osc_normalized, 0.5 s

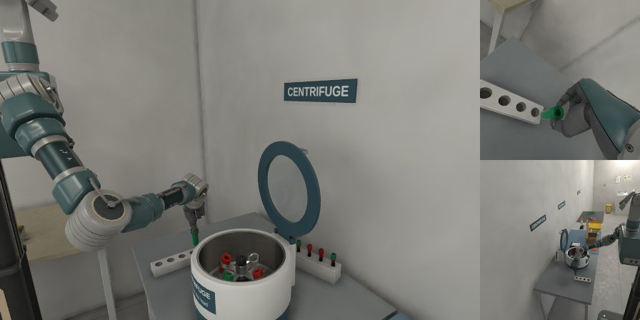R 463 -102 126, 13 -2 -99, 13 99 0, 13, tips 15 27 124, 15 64 125, 7 45 63, -10 41 57, -22 41 51. Base. Camera 189 -966 605, 46 85 -25, 88 -48 -3

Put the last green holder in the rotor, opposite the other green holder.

[0.231, -0.480, 0.569, 0.042, -0.273, 0.321, 1.00, 0.000, 0.000, 0.000, 0.000, 0.000, 0.000, 0.000, 0.000, 0.000, -0.002, 0.007, -0.007, 0.000, 0.000, 0.000, 0.000, 0.000, 0.000]
